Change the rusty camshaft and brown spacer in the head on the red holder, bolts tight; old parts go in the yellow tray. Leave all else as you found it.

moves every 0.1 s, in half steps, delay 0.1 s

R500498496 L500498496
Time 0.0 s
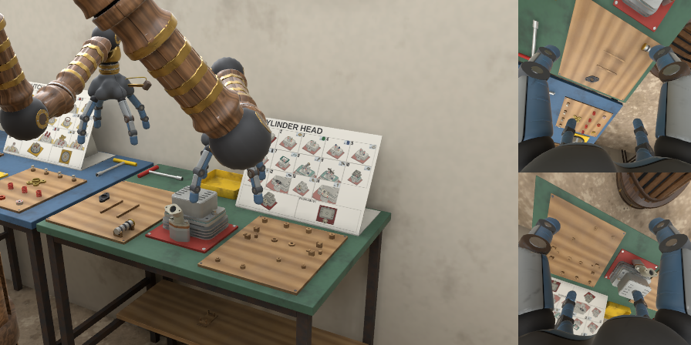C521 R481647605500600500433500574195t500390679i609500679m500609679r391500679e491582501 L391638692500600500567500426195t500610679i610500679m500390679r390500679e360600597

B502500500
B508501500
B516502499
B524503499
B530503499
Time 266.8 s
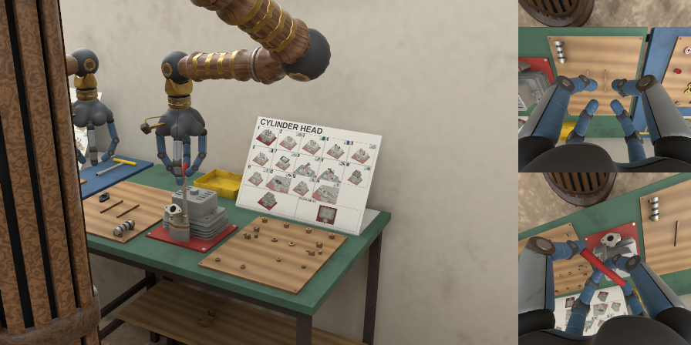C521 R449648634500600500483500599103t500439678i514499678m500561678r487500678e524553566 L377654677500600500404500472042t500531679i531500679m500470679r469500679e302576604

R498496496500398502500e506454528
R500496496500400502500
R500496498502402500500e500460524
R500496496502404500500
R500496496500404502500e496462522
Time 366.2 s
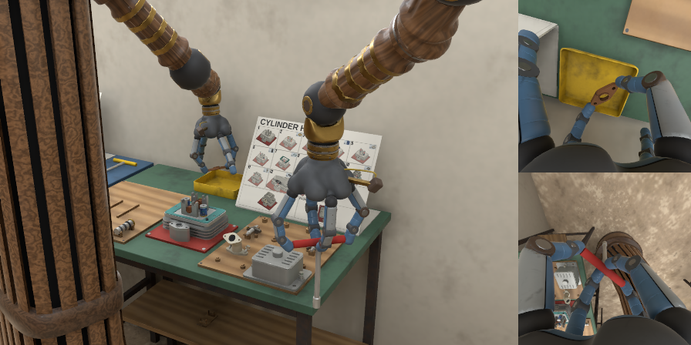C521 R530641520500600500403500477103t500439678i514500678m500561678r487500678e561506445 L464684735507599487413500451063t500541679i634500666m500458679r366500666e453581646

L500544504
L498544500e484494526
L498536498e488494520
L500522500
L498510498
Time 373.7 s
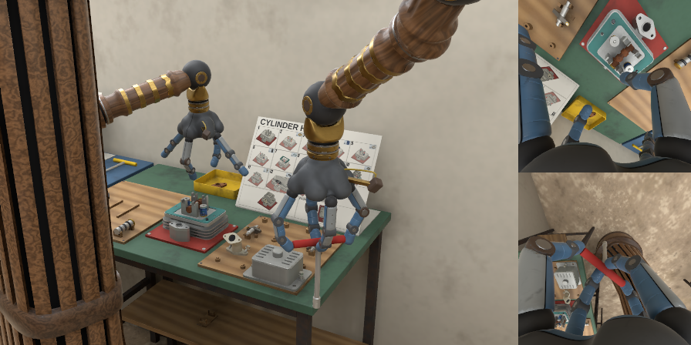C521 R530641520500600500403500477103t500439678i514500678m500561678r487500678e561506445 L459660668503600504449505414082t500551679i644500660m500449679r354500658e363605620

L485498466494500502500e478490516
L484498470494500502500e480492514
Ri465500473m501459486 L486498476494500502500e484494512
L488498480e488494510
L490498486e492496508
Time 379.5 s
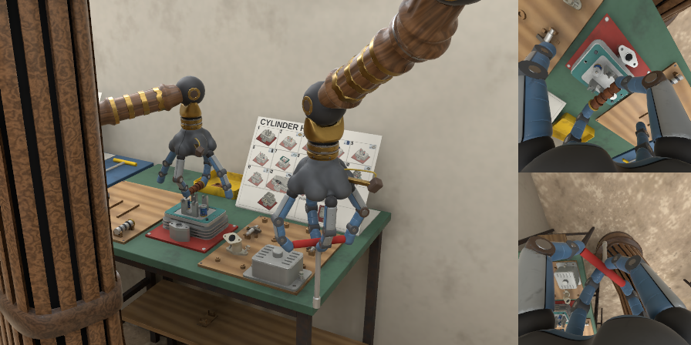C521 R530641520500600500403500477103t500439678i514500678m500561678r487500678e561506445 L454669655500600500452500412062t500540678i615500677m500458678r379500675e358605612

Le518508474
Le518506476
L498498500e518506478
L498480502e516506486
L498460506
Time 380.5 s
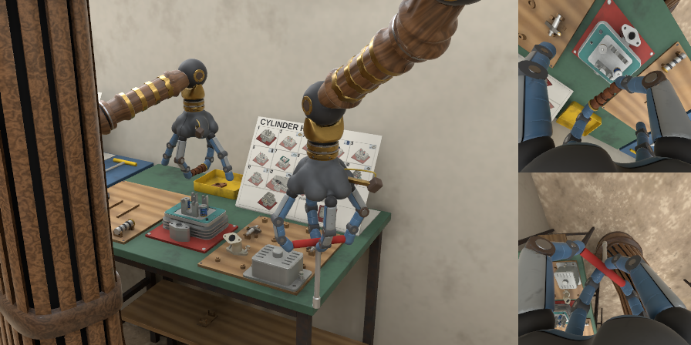C521 R530641520500600500403500477103t500439678i514500678m500561678r487500678e561506445 L455660672501600498444499417062t500540678i615500677m500459678r379500675e376610607

L506518610500516500500
L504516604502516500500
L504516600502514500500
L506516600502514500500
L506516602502514500500
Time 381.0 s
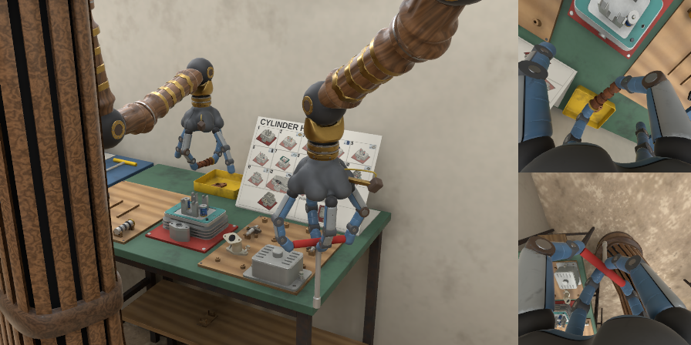C521 R530641520500600500403500477103t500439678i514500678m500561678r487500678e561506445 L458665700502600495432498426062t500540678i615500677m500459678r379500675e411609611

L506516604502516500500
L506516608504516500500
L506518608504514500500
L504522602502514500500
L503530584504512502500
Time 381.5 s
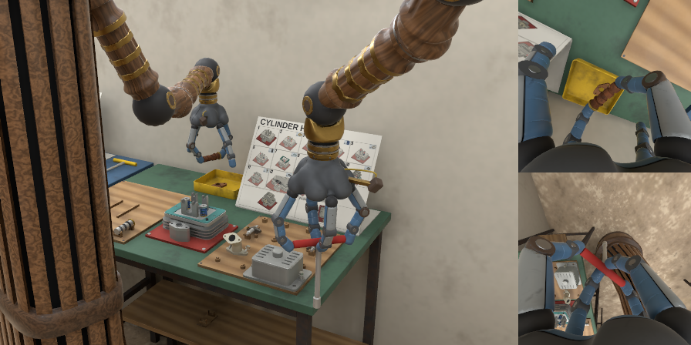C521 R530641520500600500403500477103t500439678i514500678m500561678r487500678e561506445 L461671729502600493422497437062t500540678i615500677m500458678r379500675e435597632

L501542558504508502500
L500546532504504500500
L498542512
L496528502
Rm501459486 L498514498
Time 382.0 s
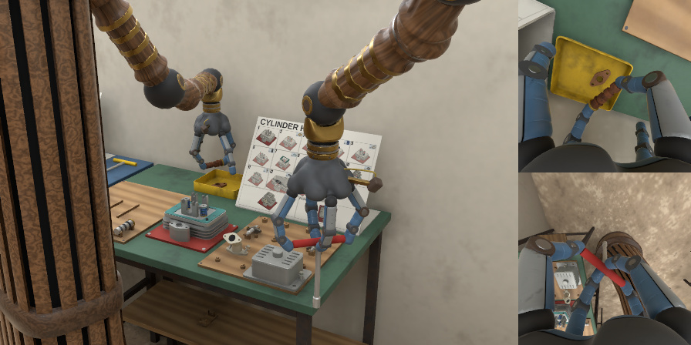C521 R530641520500600500403500477103t500439678i514500678m500561678r487500678e561506445 L461682738501600494420497440062t500540678i615500677m500458678r379500675e437593642

L498504500
hold
hold
hold
L498518500502502498500
L500536500
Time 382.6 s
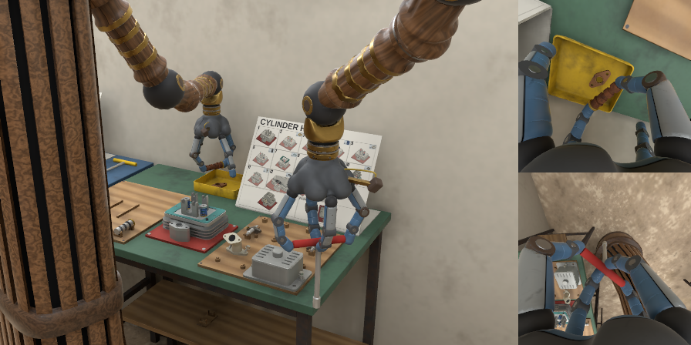C521 R530641520500600500403500477103t500439678i514500678m500561678r487500678e561506445 L462683738501600495420498441062t500540678i615500677m500458678r379500675e436593641

L498544500502500498500
L498540500
L498534498
L498522500
L496510500
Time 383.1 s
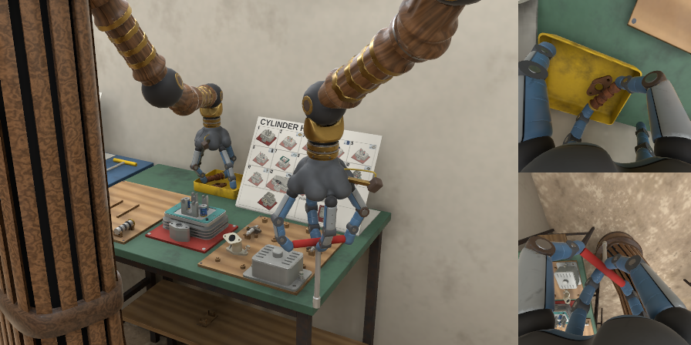C521 R530641520500600500403500477103t500439678i514500678m500561678r487500678e561506445 L462695738502600496419499441062t500540678i615500677m500458678r379500675e435592644

hold
hold
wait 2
Lt500496499m500506498
Lt500501500m500501500
Lm500499500
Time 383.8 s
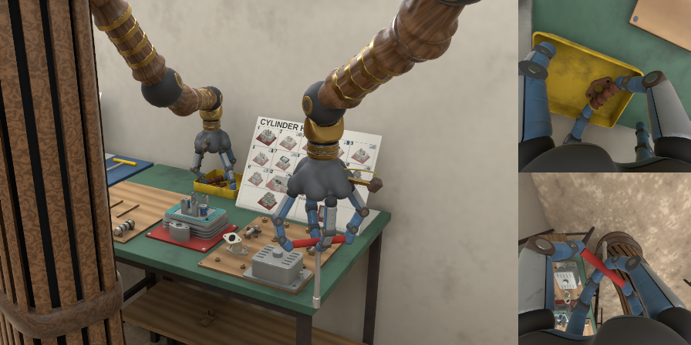C521 R530641520500600500403500477103t500439678i514500678m500561678r487500678e561506445 L462696738502600496419500441063t500541679i615500677m500458678r379500675e435593644

Lt500501500m500498500
Lt500501500m500498500
Lt500502500i502500499m500498500r498500499
Lm500499500
L498500500t500502500i512500494r490500494
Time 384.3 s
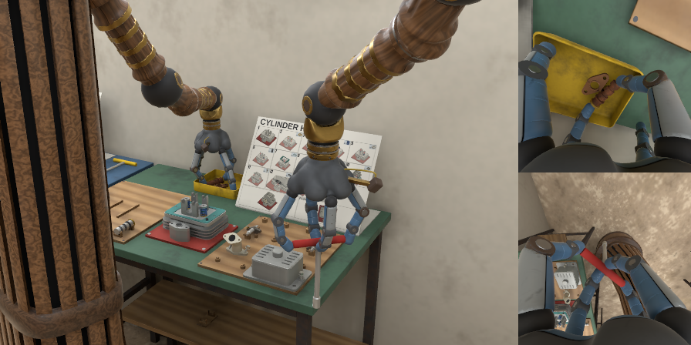C521 R530641520500600500403500477103t500439678i514500678m500561678r487500678e561506445 L462695738502600496419500441068t500543679i616500676m500456679r378500675e435593644

L498492500i520500489m500499500r486500491
L498476500t500501500r483500488
L498462498i512500492r488500491
L496454498i511500491r490500492
L498456498i510500493
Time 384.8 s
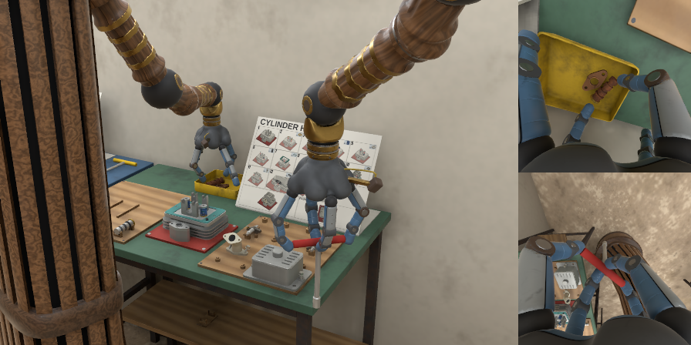C521 R530641520500600500403500477103t500439678i514500678m500561678r487500678e561506445 L462689738502600497419500441071t500545679i636500665m500455679r360500663e435594641

L498466500i507500495r496500496
L496466500498500500500i504500497r498500498
L496458498r498500498
L494448492t500506500m500495500
L488442480500496500500
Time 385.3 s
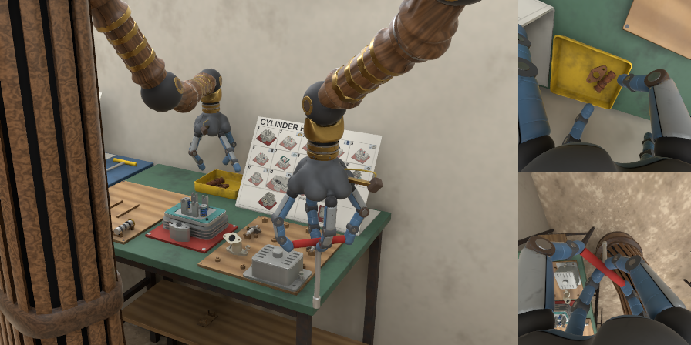C521 R530641520500600500403500477103t500439678i514500678m500561678r487500678e561506445 L462678737503600496419500441071t500545679i646500658m500454679r355500658e435595638

L473444458500494500500t500504500e489520458
L459456433498490500500m500498500
L449470415498488502500
L445484405500488502500
L445492405498486500500
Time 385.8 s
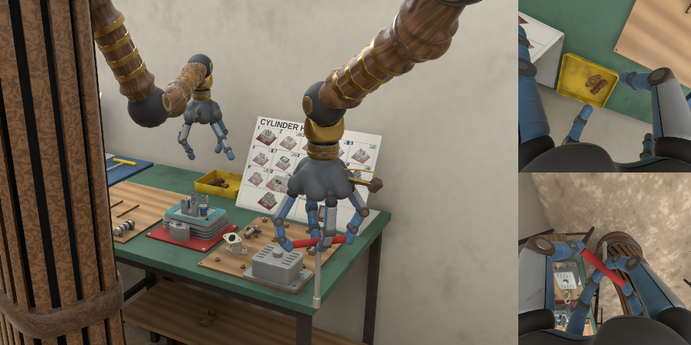C521 R530641520499600500403499477103t500439678i514500678m500561678r487500678e561506445 L453665721502600498424500435081t500551679i646500658m500450679r354500658e421605620

L447494415498488500500
L451494423498490500500
L453496425496490500500
L453496425496488500500e387504466
L453494421498488500500e393496460
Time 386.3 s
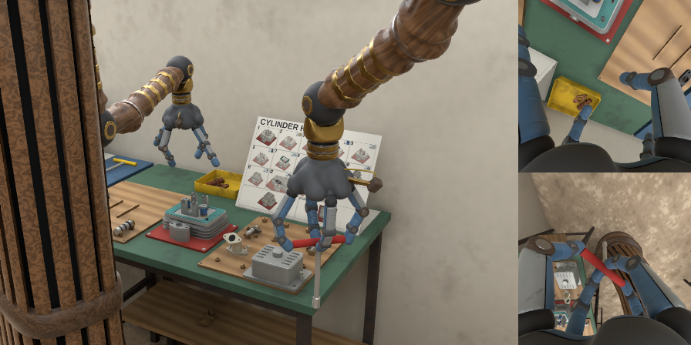C521 R530641520500600500403500477103t500439678i514500678m500561678r487500678e561506445 L439663699501600500432500427081t500551679i646500658m500449679r354500658e387610607

L449494413498488500500e391490454
L445492405498488500500e389482450
L440492401498486500500e389474446
L440492397498486498500
L447504409498488498500e401462451
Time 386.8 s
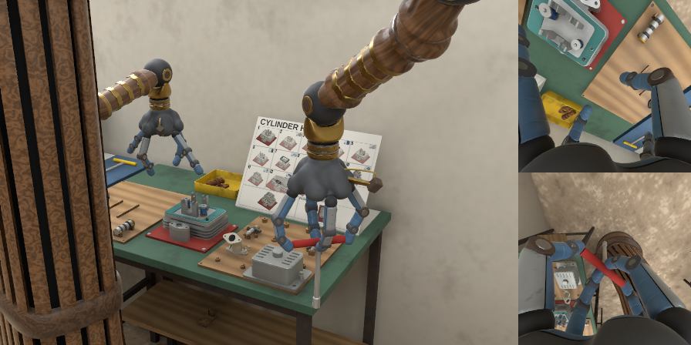C521 R530641520500600500403500477103t500439678i514500678m500561678r487500678e561506445 L425661674500600501442501419081t500551679i646500658m500449679r354500658e355604593

L459522431496490500500e425466465
L473536458496494500500e458478479
L486540482
L494530494
L496514498
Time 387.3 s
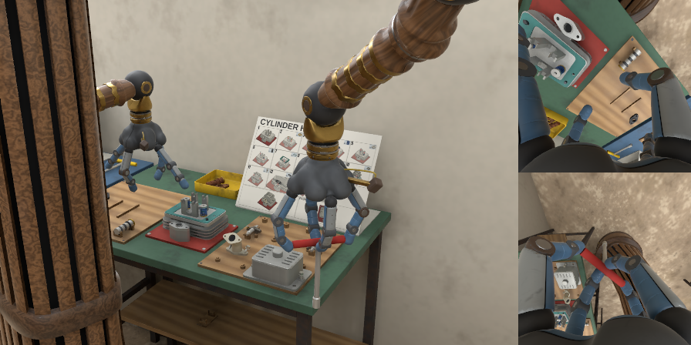C521 R530641520500600500403500477103t500439678i514500678m500561678r487500678e561506446 L418668661500600500447500415081t500551679i646500658m500449679r354500658e344599587

hold
hold
hold
B495498502
B483495508
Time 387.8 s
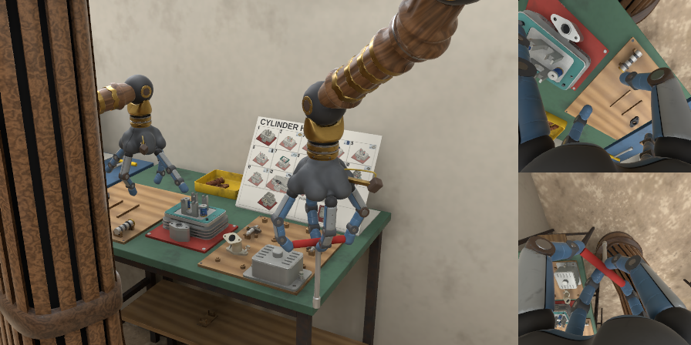C521 R530641520500600500403500477103t500439678i514500678m500561678r487500678e561506445 L417669660500600500447500415081t500551679i646500658m500449679r354500658e343598586

B470490514
B464488516
Rm503459486 B468490514
B481494508
hold
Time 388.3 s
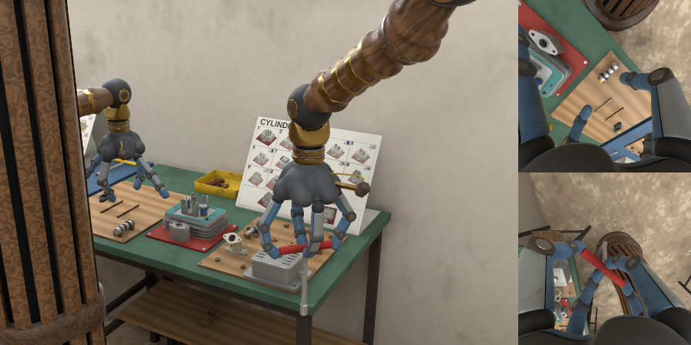C521 R520641510500600500404500473103t500439678i514500678m500561678r487500678e556506438 L401668645501600500451501413081t500551679i646500658m500449679r354500658e332598569

hold
hold
hold
hold
hold
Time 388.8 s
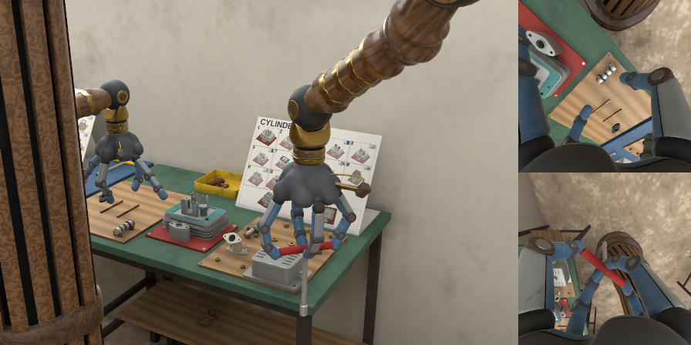C521 R523642513499600499404499472103t500439678i514500678m500561678r487500678e557506439 L403669648500600499451499413081t500551679i646500658m500449679r354500658e332598570

hold
hold
hold
R500498506 L500506504
L498522502
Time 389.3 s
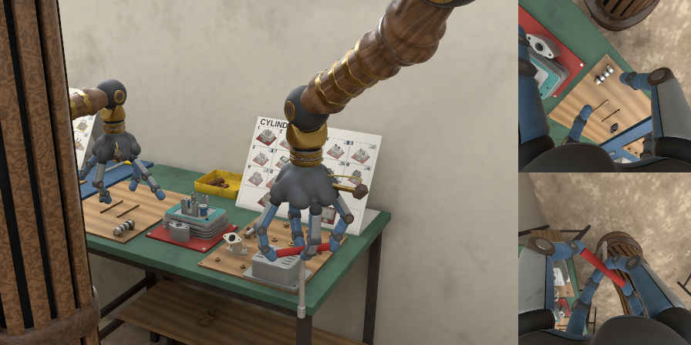C521 R522641511500600500404500473103t500439678i514500678m500561678r487500678e557506439 L402669646500600500451500413081t500551679i646500658m500449679r354500658e332599570

L498542502
L498562502
L498570502
L498558500
L498540500
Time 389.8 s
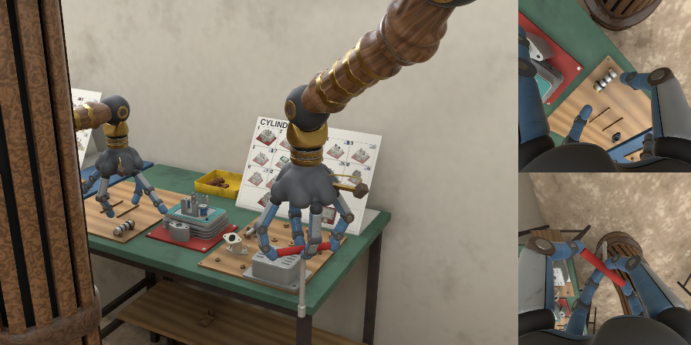C521 R522641512500600500404500473103t500439678i514500678m500561678r487500678e557506439 L403683647500600499451499413081t500551679i646500658m500449679r354500658e334600570

R498498500 L498520502
L498508500
hold
hold
hold
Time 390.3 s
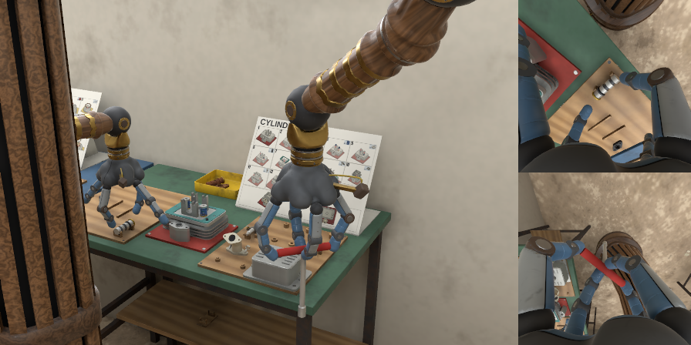C521 R522641512500600500404500472103t500439678i514500678m500561678r487500678e557506439 L403687647500600500451500413081t500551679i646500658m500449679r354500658e335600570

Rm501459486
hold
hold
L496512498500498500500
L494522496500496500500
L494524496
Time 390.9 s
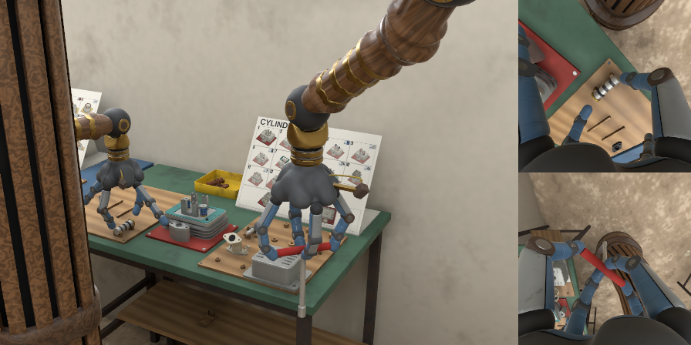C521 R522641512500600500404500473103t500439678i514500678m500561678r487500678e557506439 L403690647500600500452500412081t500551679i646500658m500449679r354500658e335600570

L496522498
L498520498
L498518500
L498510502
hold
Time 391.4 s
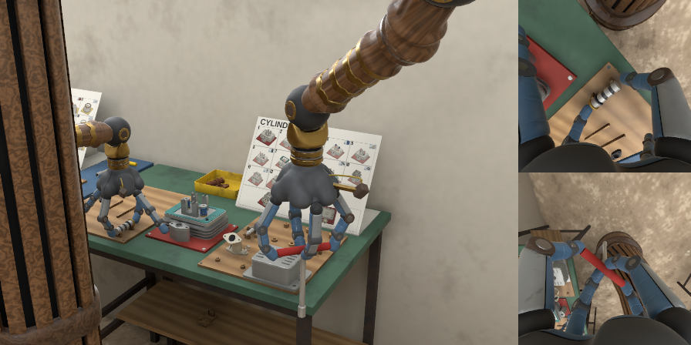C521 R522641512500600500404500473103t500439678i514500678m500561678r487500678e557506439 L402695646500600500453500412081t500551679i646500658m500449679r354500658e336600570

hold
Lt500494500m500505500
Lt500489500m500511500
Lt500488500m500512500
Lt500498499m500502499
Lt500497498i497500503m500505498r503500503
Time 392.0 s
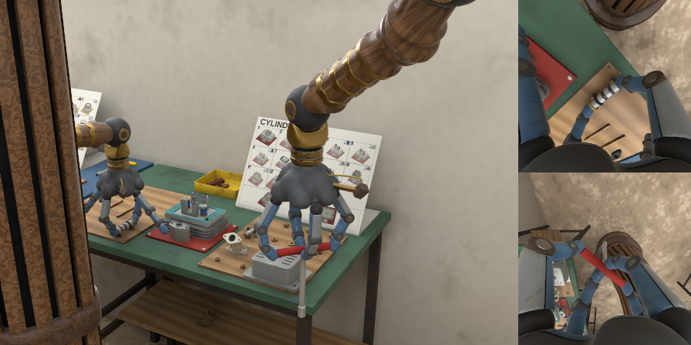C521 R522641512500600500404500473103t500439678i514500678m500561678r487500678e557506439 L402695646500600500453500412064t500541679i646500658m500458679r354500658e336600570

Lt500494497i493500506m500509496r508500506
L498496500t500493497i493500506m500511496
L498488500t500493498i492500506r508500506
L498480500t500493498i492500506m500510497r508500506
L498474500i492500506r508500505
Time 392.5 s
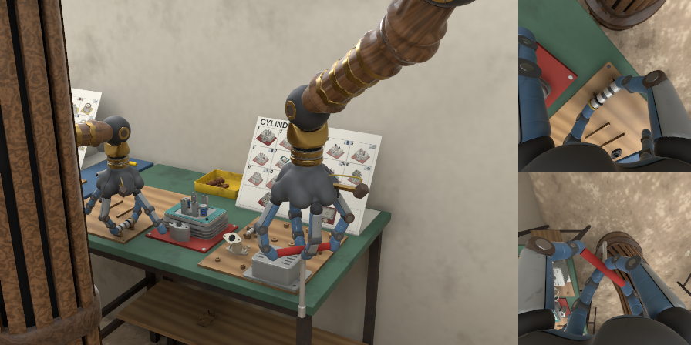C521 R522641512500600500404500472103t500439678i514500678m500561678r487500678e557506439 L402693646500600500453500412062t500541678i636500666m500459678r365500666e335600570

L498476500i492500505r508500505
L496488500t500493498i492500505m500511497r508500505
L498496500i492500505r508500505
L498498500i492500505r508500505e496500506
Lt500492497r509500504
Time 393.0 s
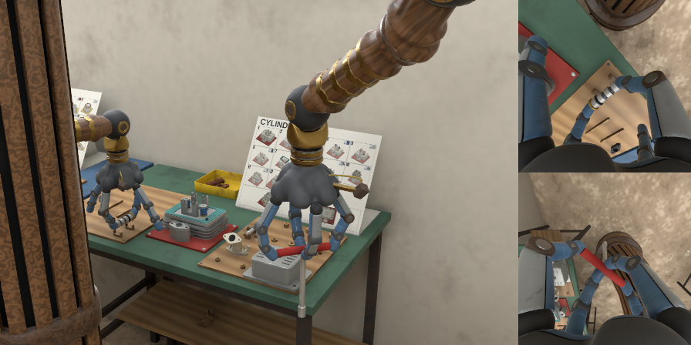C521 R522641512500600500404500473103t500439678i514500678m500561678r487500678e557506439 L403690646500600500453500412062t500541679i624500674m500459679r377500674e335600570

hold
hold
L500476500
L504456502
L520446504
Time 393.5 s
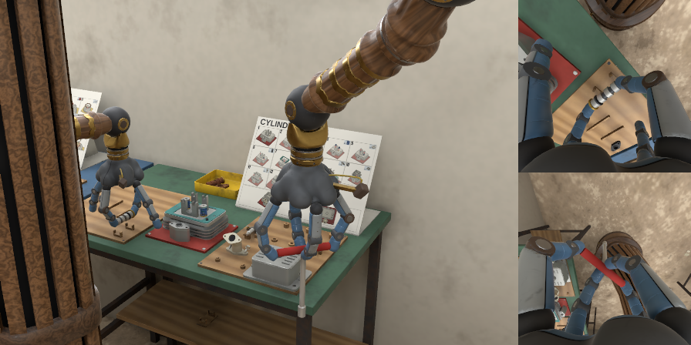C521 R522641512500600500404500473103t500439678i514500678m500561678r487500678e557506439 L403685647500600500453500412062t500540678i621500676m500459679r384500676e334600570

L540444507
L566448513
L588456519500500500500
L596462521
L594464519
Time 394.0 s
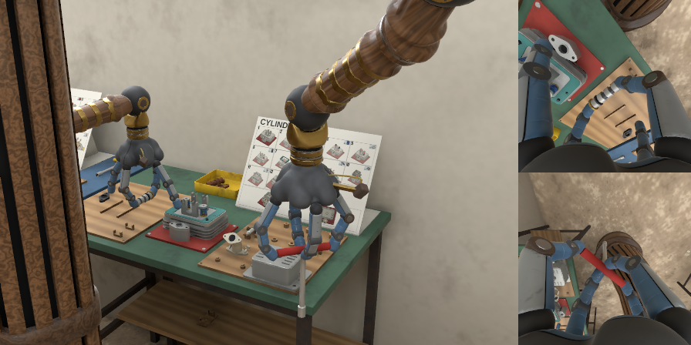C521 R522641512500600500404500473103t500439678i514500678m500561678r487500678e557506439 L423672650500600500453500412062t500540678i621500676m500459679r384500676e348606577

L594462517502500500500
L592462519
L586468517
R496498500 L580480515
L558502511
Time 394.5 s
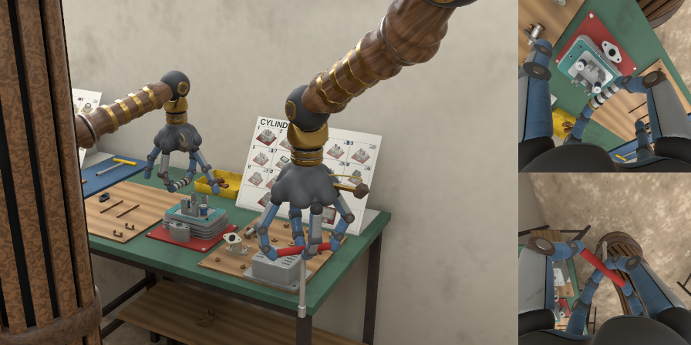C521 R522641512500600500404500473103t500439678i514500678m500561678r487500678e557506439 L448664654500600501453501412062t500540678i621500676m500459679r384500676e370610586

L534522507502502498500
L512532504
L502528502
L498516500
L496506500
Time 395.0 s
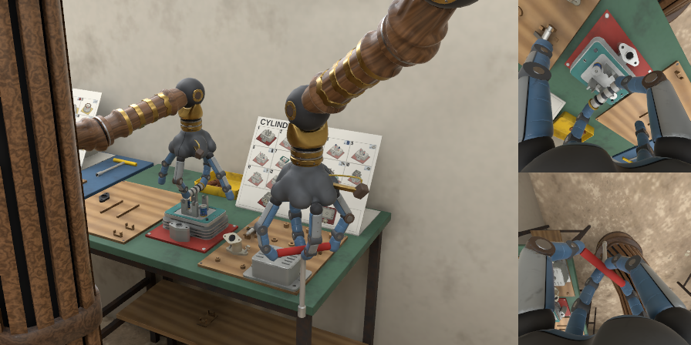C521 R522641512500600500404500472103t500439678i514500678m500561678r487500678e557506439 L453670655500600502452502412062t500540678i621500676m500459679r384500676e374611587

L498502500
L498500500
hold
hold
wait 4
L496514498
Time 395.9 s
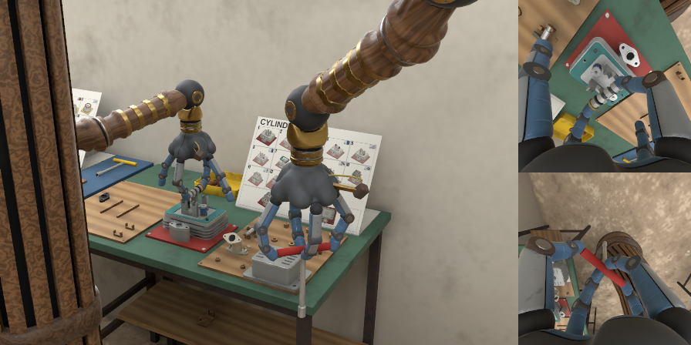C521 R522641512500600500404500473103t500439678i514500678m500561678r487500678e557506439 L453671655501600502452502412062t500540678i621500676m500459679r384500676e373611587

L496530498498500500500
L496538498
L498538498
L496532498
L496522500
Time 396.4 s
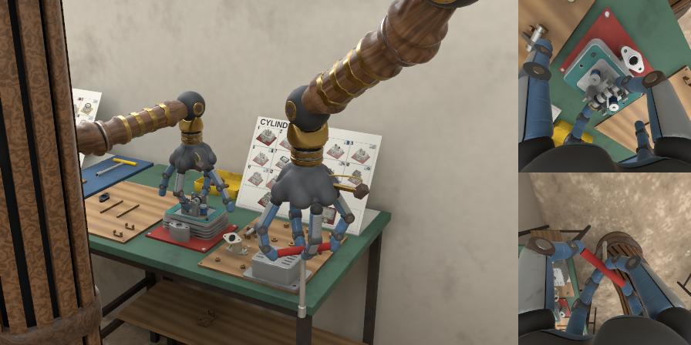C521 R522641512500600500404500473103t500439678i514500678m500561678r487500678e557506439 L453680655500600501452501412062t500540678i621500676m500459679r384500676e373611587

L496510500
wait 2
L496500500t500495499m500509497r501500501
Lt500498500m500503499r500500501
Lt500501500m500499500r500500499
Lt500501500m500499500r500500499
Lt500502500m500498500
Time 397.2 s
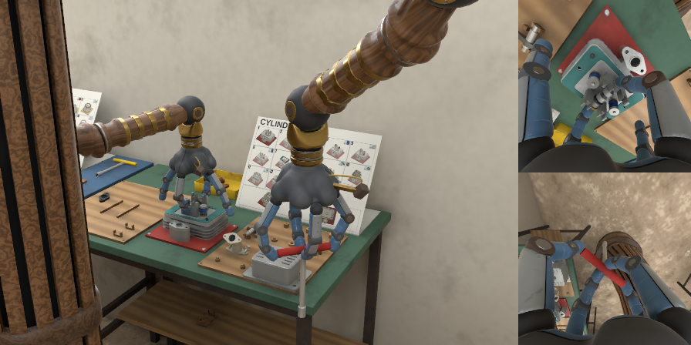C521 R522641512500600500404500472103t500439678i514500678m500561678r487500678e557506439 L453682655501600501452501412065t500541679i621500676m500457679r384500677e373610587

Lt500503500m500498500r499500500
Rm503459487 Lt500506500i506500497m500494500r493500497
Lt500507500i514500491m500493500r483500491
Li517500488r483500490
Lt500503500i514500489r481500488
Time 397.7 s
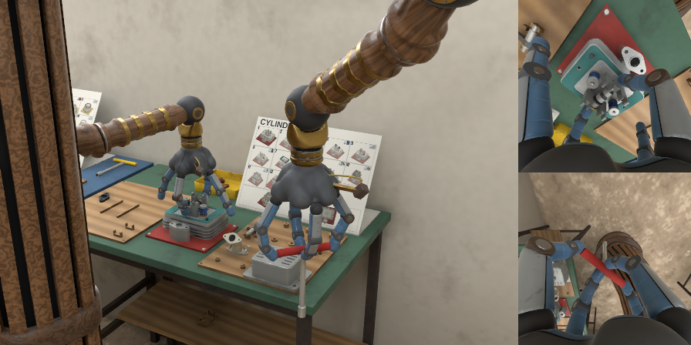C521 R522641512500600500404500472103t500439678i514500678m500561678r487500678e557506439 L453682655501600501452501412078t500549679i629500671m500451679r373500671e373610587

L498496500i512500490r486500490
L498476500i508500493r490500492
L498454500i506500496r495500496
L498448500r497500498
L498456500r498500499
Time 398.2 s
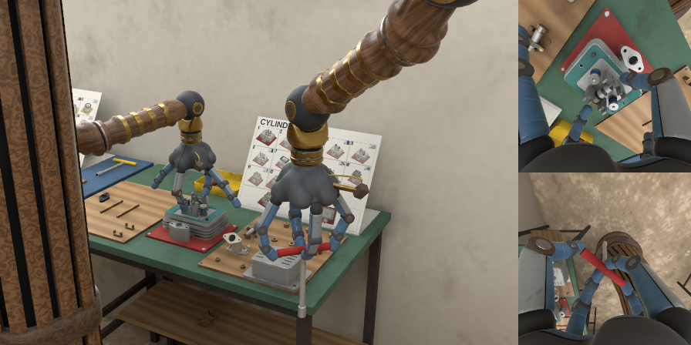C521 R522641512500600500404500473103t500439678i514500678m500561678r487500678e557506439 L453675655501600501452501412082t500551679i645500658m500449679r355500658e373610587

L498474502
hold
hold
hold
Lt500501500
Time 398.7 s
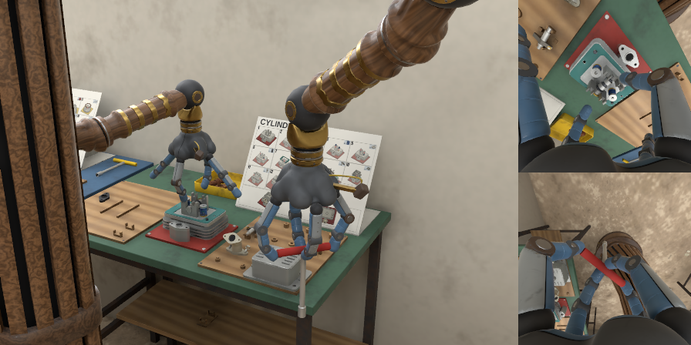C521 R522641512500600500404500473103t500439678i514500678m500561678r487500678e557506439 L453671655501600501452501412082t500551679i646500658m500449679r354500658e374611587

Lt500509502m500492502
Lt500524505m500473505
Lt500542503m500454502
Lt500548498m500455498
Lt500531496m500467495
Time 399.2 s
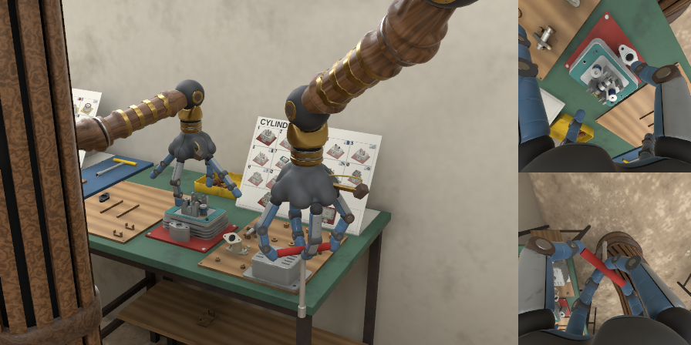C521 R522641512500600500404500473103t500439678i514500678m500561678r487500678e557506439 L453671655501600501452501412166t500593683i646500658m500407683r354500658e374611587

Lt500517496
Lt500507498
hold
Rm501459486
L494500500t500492500m500502500
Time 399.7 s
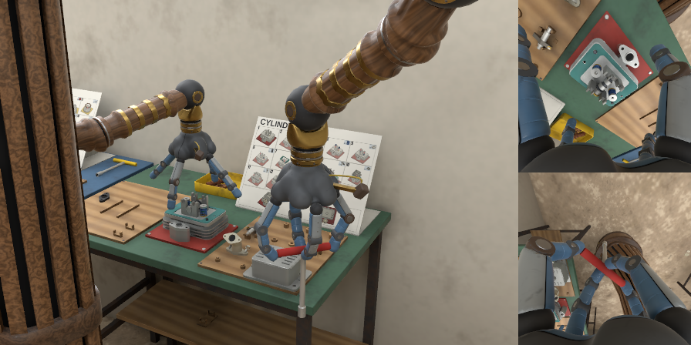C521 R522641512500600500404500473103t500439678i514500678m500561678r487500678e557506439 L453671655501600501452501412195t500612679i646500658m500391679r354500658e374611587

L486500506500502500500t500486500m500508500
L476500514t500488500m500511500
L468502518500504500500t500491499m500510499
L464504521500504500500t500494500m500510500
L456504525500504500500t500495500m500511500
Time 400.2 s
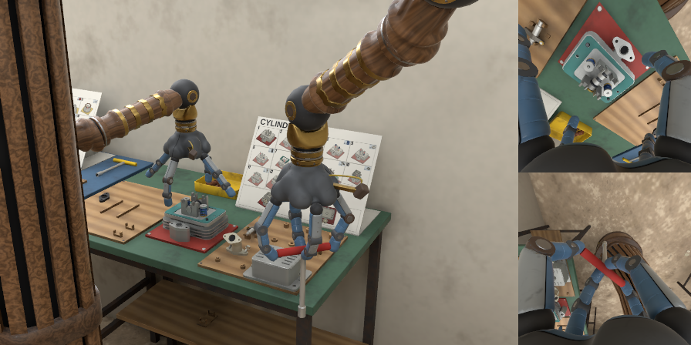C521 R522641512500600500404500473103t500439678i514500678m500561678r487500678e557506439 L448671659500600501450501414170t500594679i646500658m500405679r354500658e372610586

L446504531500506500500t500495500m500511500
L443506535500508500500t500494500m500511500e484498502
L443506535500508500500t500493500m500511500
L441506535500506500500t500493500m500511500
L439506537500506500500t500492500m500511500
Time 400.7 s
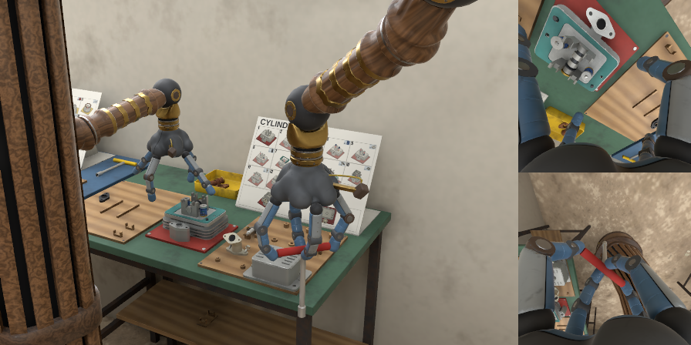C521 R522641512500600500404500473103t500439678i514500678m500561678r487500678e557506439 L433673668501600500444501417143t500585679i646500658m500422679r354500658e368610586

L441504537500508500500t500492500m500511500
L441504537500508500500t500492500m500512500
L439506537500506500500t500492500m500512500
L439506537502506502500t500492500m500512500
L439506537502506502500t500491500m500512500
